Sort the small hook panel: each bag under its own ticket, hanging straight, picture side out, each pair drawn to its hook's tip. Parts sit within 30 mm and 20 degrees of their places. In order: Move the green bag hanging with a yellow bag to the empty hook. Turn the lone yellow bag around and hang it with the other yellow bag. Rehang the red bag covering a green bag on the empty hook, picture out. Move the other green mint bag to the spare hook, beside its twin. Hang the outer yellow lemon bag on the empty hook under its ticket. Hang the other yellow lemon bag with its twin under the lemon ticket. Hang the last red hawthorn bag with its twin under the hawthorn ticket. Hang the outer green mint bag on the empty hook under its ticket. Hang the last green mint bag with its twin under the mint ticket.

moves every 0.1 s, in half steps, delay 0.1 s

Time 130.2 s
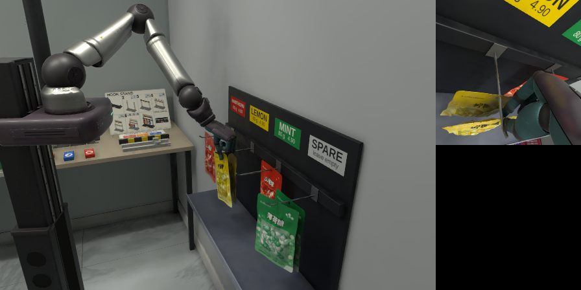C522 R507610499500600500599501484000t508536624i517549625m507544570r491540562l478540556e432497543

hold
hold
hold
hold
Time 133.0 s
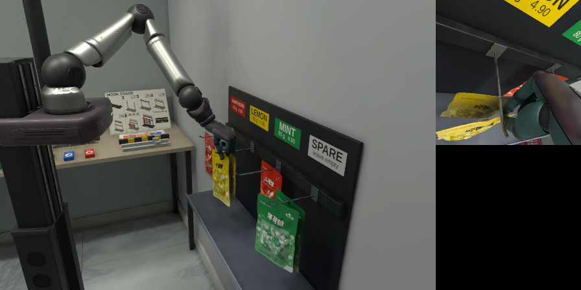C522 R507610499500600500599500484000t510539624i517552626m507544570r491540562l478540556e432497543

hold
hold
hold
hold
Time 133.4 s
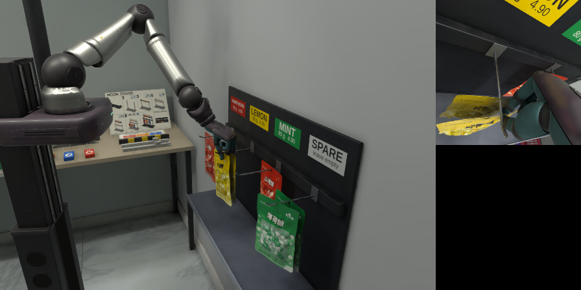C522 R507610499500600500599500484000t511539624i517552626m507544570r491540562l478540556e432497543

hold
hold
hold
hold
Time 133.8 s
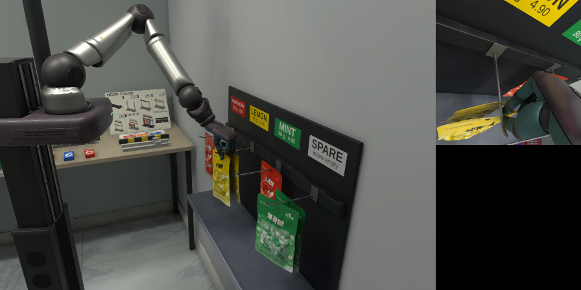C522 R507610499500600500599500484000t511539624i517553626m507544570r491540562l478540556e432497543

hold
hold
hold
hold
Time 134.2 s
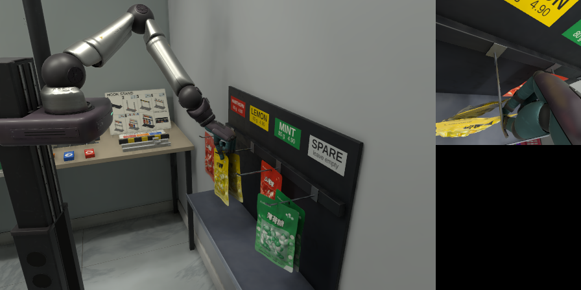C522 R507610499500600500599500484000t511539624i517552626m507544570r491540562l478540556e432497543

hold
hold
hold
R494502498500496500500
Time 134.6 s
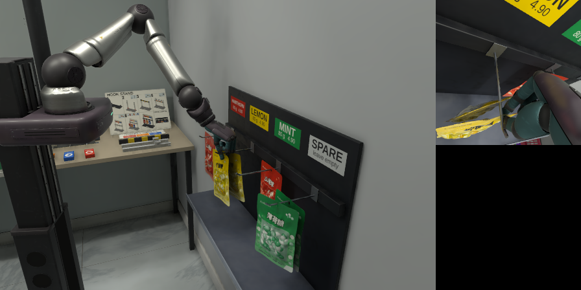C522 R507610499500600500599500484000t511539624i517551626m507544570r491540562l478540556e432497543

R492502496500490500500
R490504494500484500500
R488506490498480498500
R486508490498478498500
